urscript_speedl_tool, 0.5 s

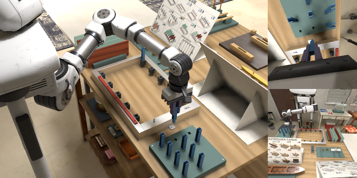R 160 847 854, 0 100 0, -87 0 -49, 13. Base. Camera 992, 0 65 76, 100 0 0

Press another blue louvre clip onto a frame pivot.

speedl(in_tool([-0.264, -0.096, 0.000, 0.00, 0.00, 0.00]), a=5)
rq_move(255)
set_base([0.000, 0.000, 0.000])
